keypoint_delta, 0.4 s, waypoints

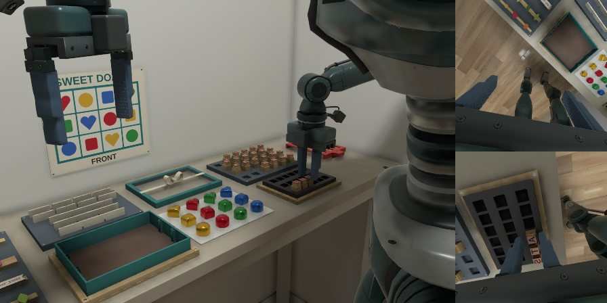R 193 348 869, 0 100 0, 66 0 -75, 27. L -156 103 431, 0 100 0, 34 0 94, 110. Base. Camera 398, 0 32 95, 100 1 0

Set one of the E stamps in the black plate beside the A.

R455489631500499501500499501 L500500500 B500500500
